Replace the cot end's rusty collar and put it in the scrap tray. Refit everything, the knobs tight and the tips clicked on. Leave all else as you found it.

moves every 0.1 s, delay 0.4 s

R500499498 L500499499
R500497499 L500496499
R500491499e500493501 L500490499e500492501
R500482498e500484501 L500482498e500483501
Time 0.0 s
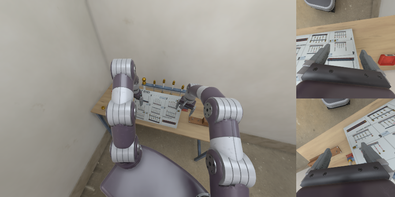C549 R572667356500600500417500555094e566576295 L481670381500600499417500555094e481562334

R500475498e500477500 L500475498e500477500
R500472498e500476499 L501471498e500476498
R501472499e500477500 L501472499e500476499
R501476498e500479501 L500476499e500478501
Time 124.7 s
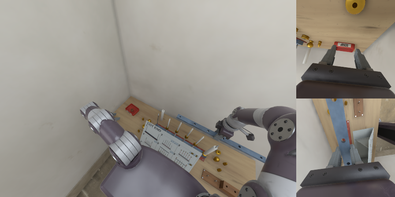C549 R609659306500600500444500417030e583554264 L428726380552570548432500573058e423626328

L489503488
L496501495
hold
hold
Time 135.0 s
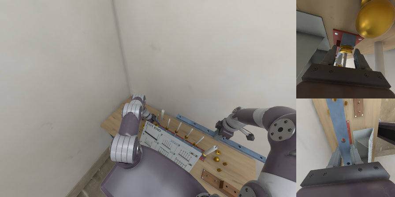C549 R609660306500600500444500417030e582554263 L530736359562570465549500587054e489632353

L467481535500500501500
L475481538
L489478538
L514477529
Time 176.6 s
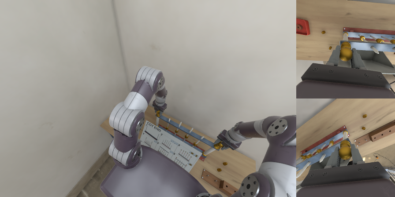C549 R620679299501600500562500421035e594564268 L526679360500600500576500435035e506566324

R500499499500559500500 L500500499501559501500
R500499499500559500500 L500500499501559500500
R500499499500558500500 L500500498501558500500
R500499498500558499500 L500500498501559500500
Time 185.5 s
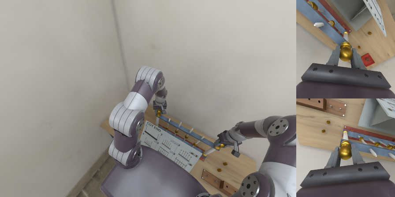C549 R620679298500600500404500528035e594564268 L526679360500600500400500509035e505565324

R497499498499558499500 L498499497501558500500
R497499498499558500500 L498499498501558501500
R497499498499558500500 L498499498501558501500
R497499499499558500500 L498499498501558500500
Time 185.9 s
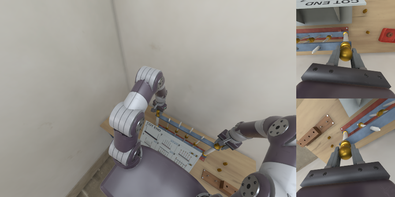C549 R620679298500600500456500590035e594564268 L526679360500600500440500580035e505565324

R497499499499558500500 L498499498501558500500
R497499499499558500500 L498499499501558500500
R497499499499558500500 L498499499502559500500
R497499500500558500500 L498499499502558500500
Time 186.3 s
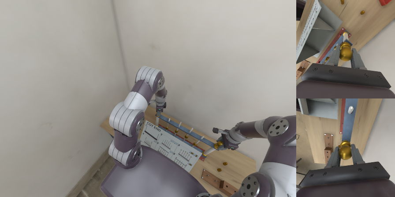C549 R620679298500600500537499593035e594564268 L526679360500600499519500598035e505566324

R498499500500558500500 L498499499501558499500
R498499500500558500500 L498499499500558499500
R498499500500546500500 L499499499500546500500
R499499500500524500500 L499499499500523500500
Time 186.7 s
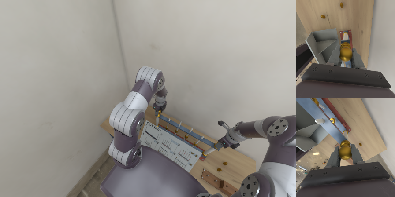C549 R620679298501600500594500535035e594564268 L526679360500600500586500552035e506566325

hold
R499499500
L499499499500500499500
hold
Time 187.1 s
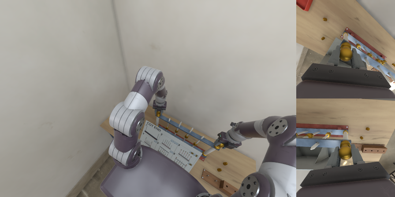C549 R620679299500600500591500459035e594564268 L526679360500600500597500477035e506566324

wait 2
R499499500500499500512 L499499499500500500511
hold
R499499499500500500500
hold
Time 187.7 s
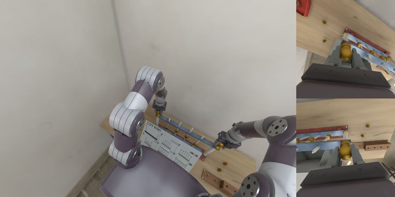C549 R620679299500600500588500453035e594564268 L526679360500600500596500472035e506566325

R499500499500488500500 L500499499500488499500
R499500499500465500500 L500499499500465499500
R499499499500448500500 L499499499500448500500
R500499499500443500500 L499499500500443500500
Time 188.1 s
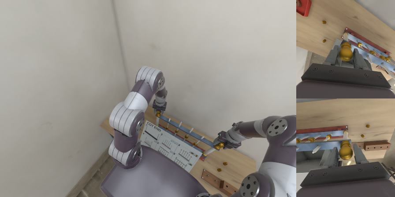C549 R620679299500600500589500453047e594564268 L526679360500600500596500472046e506566324

R500499499500442501500 L499500499500443499500
R500499499500442501500 L500500499499442499500
R499499499500442501500 L500499499499442500500
R499499499500442500500 L499499499499442500500
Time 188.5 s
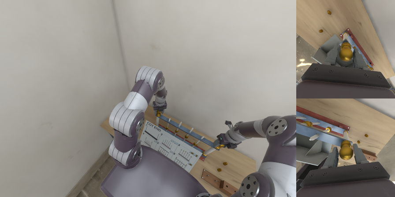C549 R620679299500600500600500504047e594564268 L526679360500600500597500524046e506565324

R499499499500442500500 L499499499500442500500
R499499499500442501500 L499499499500442500500
R499499499500442501500 L500499499500442500500
R500499499501442500500 L500499499499442499500
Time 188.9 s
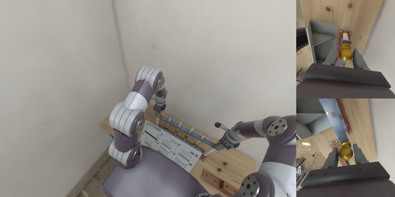C549 R620679299500600499564500577047e594565268 L526679360500600500548500588046e506566325

R500500499501442500500 L500499499499442499500
R500500499500442500500 L499499499500442499500
R499499499499442500500 L499499499500442500500
R499499500500442500500 L499499500499442500500
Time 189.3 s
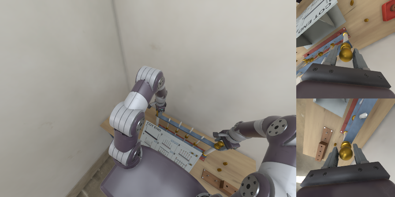C549 R620679299500600500485500599047e594564269 L526679360500600500467500594046e506565325

R499499500500442501500 L500499500499442499500
R500499499500442501500 L499500499500442499500
R500499499500442500500 L499500499500442500500
R499499499500442500500 L499499499500442500500
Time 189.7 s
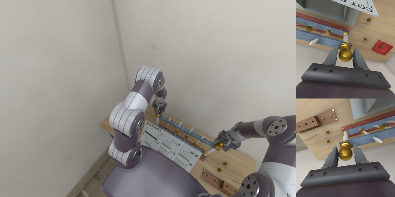C549 R620679299500600500417501556047e594564268 L526679360500600500408500539046e506565325

R499499499500442500500 L500499499500442499500
R499499499500442500500 L500499499500442499500
R500499499500442500500 L500499499499442499500
R500499499500442500500 L499499499499442500500
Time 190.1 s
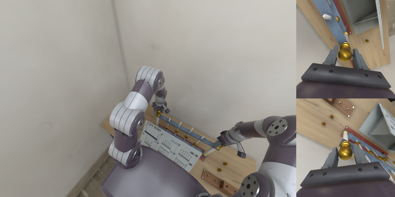C549 R620679299500600500403500475047e594565268 L526679360500600500410500457046e506565325

R500499499500442501500 L499499499500442500500
R499500499500442501500 L499499499500442500500
R499500499501442500500 L500499499500442499500
R499499499501442500500 L500499499500442499500
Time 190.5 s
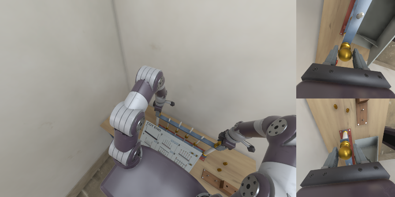C549 R620679299500600499453500412047e594564269 L526679360501600500471500404046e506565325

R499498499500455500500 L499499499500455500500
R500499499500477500500 L499499499500477500500
L500500500500493500500
hold
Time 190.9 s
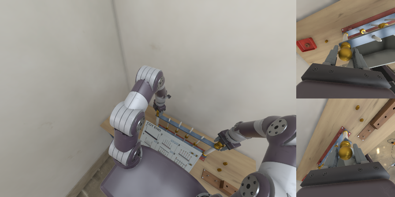C549 R620679299500600500534500406047e594565269 L526679360501600500552500414046e506565325

R499499499500500500460 L499499499500501500460
R499499499500500500460 L499499499500501500460
R499499499500500500460 L499499499500500500460
R499499499500500500490 L499499499500500500490
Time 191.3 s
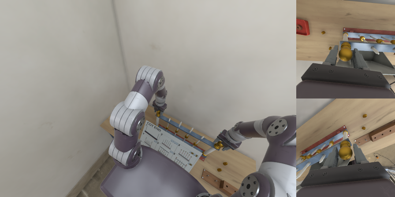C549 R620679299500600500561500421047e594564268 L526679361500600500576500435046e506565325

R499499499500513500490 L499499499500513500490
R499499499500535500490 L499499499500535500490
R499499499500551500500 L499499499500551500500
R499499499500557499500 L499499499501557500500
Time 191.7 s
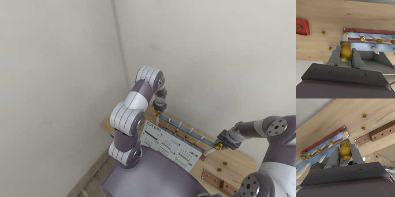C549 R620679299500600500561500421036e594565269 L526679360500600500576500434035e506565325

R499499499500558499500 L500499499501558500500
R499499499500558500500 L500499498501558500500
R499499499500558500500 L500499498501558500500
R499499498500558500500 L500499498501558500500
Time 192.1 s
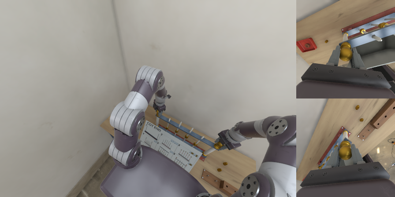C549 R620679299500600500514500401036e594564268 L526679360500600500533500405035e506565325

R499499498500558500500 L500499498502558500500
R499499498500558500500 L499499498502558500500
R499499498500558499500 L499499498501559500500
R499499498500558499500 L499499497500558500500
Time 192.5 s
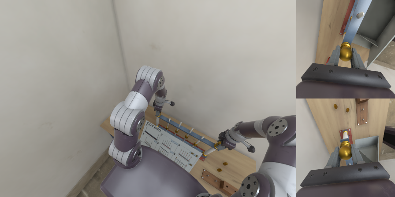C549 R620679298500600500436500424036e594564268 L526679360500600499452499412035e506565325

R498499498500559499500 L499499497500558500500
R498499498500558499500 L499499497500558500500
R498499498500558499500 L499499497501558500500
R498499498499558499500 L499499497501558500500
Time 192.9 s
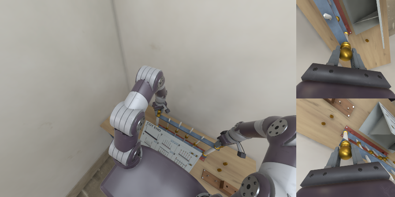C549 R620679299500600500400500496036e594564268 L526679360500600500403500478035e506565324

R498499498499558499500 L498499497500559500500
R498499498499558499500 L498499497500558501500
R497499498499558499500 L498499497501558501500
R497499498499558500500 L498499498501558501500
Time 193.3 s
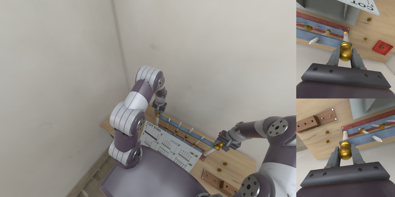C549 R620679299500600500431500572036e594564268 L526679360501600500418500557035e505565324

R497499498499558500500 L498499498501558501500
R497499499499558500500 L498499498502559500500
R497499499499558500500 L498499498502559500500
R497499499499558500500 L498499499501558500500
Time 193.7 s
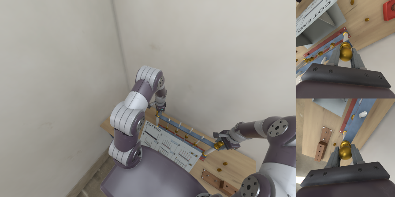C549 R620679298500600501506499600036e594564268 L526679360501600499487501599035e505565325

R497499499499558500500 L498499499501558500500
R498499499500558500500 L498499499501558499500
R498499500500558500500 L498499499501558499500
R498499500500558500500 L498499499501558499500
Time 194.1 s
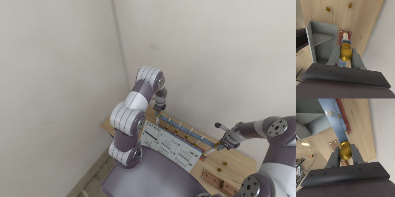C549 R620679298501600500578499562036e594565268 L526679360500600500565500576035e506565325

R498499500500546500500 L499499499501546499500
R498499500500524500500 L499499499500523500500
L499499499500507500500
hold
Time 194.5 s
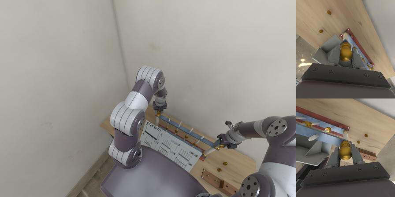C549 R620680299500600500599500483036e594565268 L526679360500600500600500502035e506565325

hold
R499499500500499500511 L499499499500499500512
hold
hold
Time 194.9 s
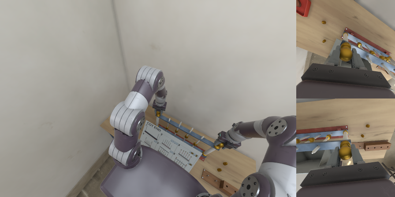C549 R620680299500600500588500453036e594565268 L526679360500600500596500471035e506565325

R499499499
R499499499500488500500 L500499499500488500500
R499499499500465500500 L500499499500466499500
R500499499500448500500 L499499499500449499500
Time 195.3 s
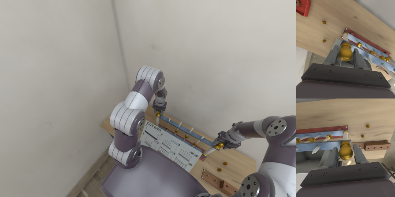C549 R620679299500600500589500454047e594565268 L526679360500600500596500472047e506565325

R500499499500443501500 L499499499500443500500
R499499499500442501500 L499500499499442500500
R499499499500442500500 L500500499499442500500
R499500499501442500500 L499499500500442500500
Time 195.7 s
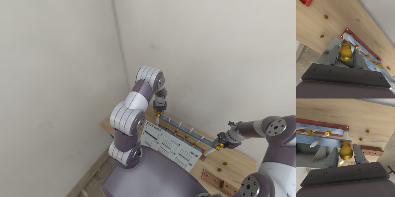C549 R620679299500600500599500484047e594565268 L526679360501600500600499503047e506565325

R500499499500442501500 L499499500500442500500
R500499499500442501500 L499499499500442499500
R500499499500442500500 L500499499500442499500
R499500499500442500500 L500499499500442500500
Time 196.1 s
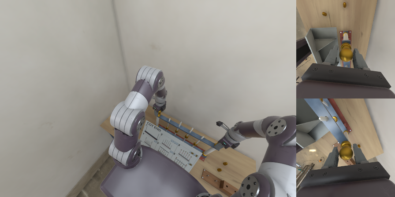C549 R620679299501600499578500562047e594565268 L526680360500600500565500576047e506565325

R499499499500442500500 L499499499499442500500
R499499499500442501500 L499499499499442499500
R499499499500443501500 L500499499500442499500
R500499499500443500500 L500499499500442500500
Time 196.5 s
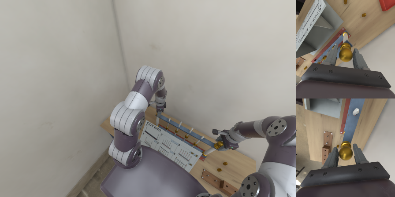C549 R620679299500600500506500600047e594565268 L526679360500600501487499599047e506565325

R500499499500442500500 L499499499499442500500
R499499499500442500500 L499499499499442499500
R499499500500442500500 L499499499500442499500
R499499499500442501500 L500499499500442500500
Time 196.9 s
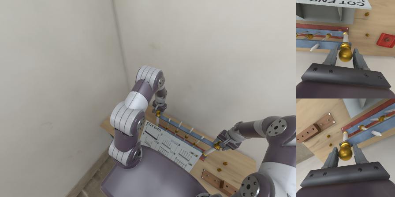C549 R620679299500600500430500572047e594565268 L526679360500600500418500557047e506565325

R500499499500442501500 L500499499500443500500
R500500499500442500500 L500499499500442499500
R500500499500442500500 L499499499500442499500
R499499499500442500500 L499500499499442499500
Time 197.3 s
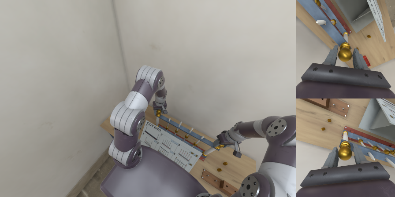C549 R620679299500600500400500496047e594565268 L526679360500600500403500477047e506565325

R499499499501442500500 L499500499499442500500
R499499499501442500500 L499499500500442500500
R500499499500442500500 L500499500500442500500
R500499499500442500500 L500499499500442499500
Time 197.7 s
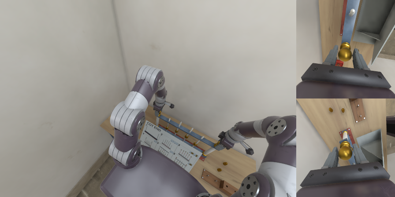C549 R620680299500600499436500423047e594565269 L526679360500600500452500412047e506565325

R499499499500442500500 L500499499500442499500
R499499499500454500500 L499499499500454500500
R499499500500477500500 L499499499500477500500
R500499500 L499499499500494500500
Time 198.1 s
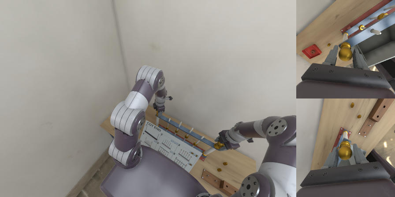C549 R620680299500600500514500401047e594565268 L526679360500600500533500406047e506565325

hold
R500499499500500500460 L500499499500500500460
R499499499500500500460 L500499499500500500460
R499499499500500500463 L499499499500500500465
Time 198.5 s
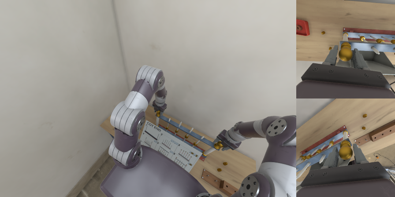C549 R620679299500600500561499421047e594565268 L526679360501600500576500434047e506565325

hold
R499499499500513500500 L500499499500513500500
R499499499500535500500 L500499499500535500500
R499499499500552500500 L500499499501552500500
R499499499500557500500 L500499499501557500500
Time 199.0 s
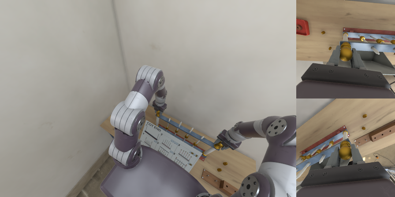C549 R620679299500600500562499421036e594565269 L526679360500600500576500435035e506565325

R499499499500558500500 L500499499501558500500
R499499499500559499500 L500499499501559501500
R499499499500559499500 L500499498502559500500
R499499498500558500500 L500499498501558500500
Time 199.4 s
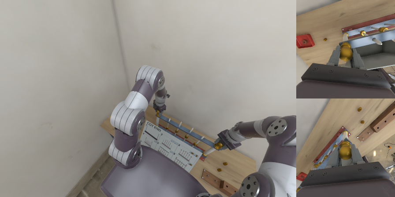C549 R620679299500600500524500403036e594565268 L526679360501600500542500409035e506565325

R499499498500558500500 L500499498501558500500
R499499498500558499500 L500499498501558500500
R499499498500558499500 L500499497501558500500
R499499498500558499500 L499499497501559500500
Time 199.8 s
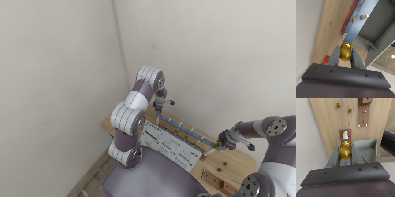C549 R620680299500600499444500417036e594565268 L526679360500600500461500408035e506565325

R498499498500558499500 L499499497501559500500
R498499498500558499500 L499500497500558500500
R498499498500558499500 L499500497500558500500
R498499498499558499500 L498500497500558500500
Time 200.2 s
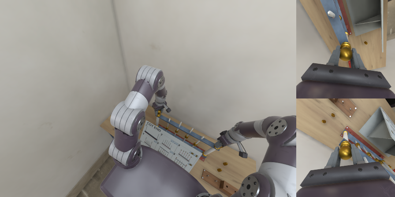C549 R620680298500600499401500486036e594565268 L526679360500600500406500467035e506565325

R498499498499557499500 L498500497501558501500
R498499498499558499500 L498499497501559501500
R498499498499558499500 L498499497501558501500
R498499498499558500500 L498500498501558501500
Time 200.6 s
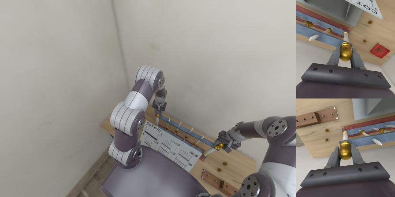C549 R620680299500600500424499565036e594565268 L526680361501600500412501548035e506565325

R497499498499558500500 L498500498501558501500
R497499499499558500500 L498500498502559500500
R497499499499558500500 L498500498502559500500
R497499499499558500500 L498500499501559500500
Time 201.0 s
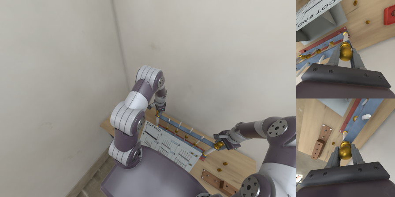C549 R620680298500600501497499600036e594565268 L526680360501600500477501597035e506565325

R498499499499558500500 L498500499501558500500
R498499499500558500500 L498500499501558500500
R498499499500559500500 L498500499501559500500
R498499499500559500500 L498500499501560500500
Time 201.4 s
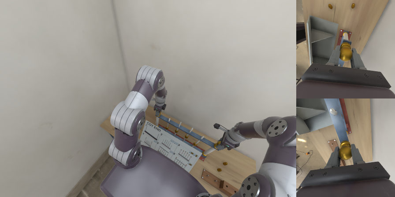C549 R620680299501600500572499570036e594565268 L526680360500600500557500582035e506565325

R498499500500547500500 L498500499501548500500
R498500499500525500500 L499499499500525500500
hold
L499499499500503500500
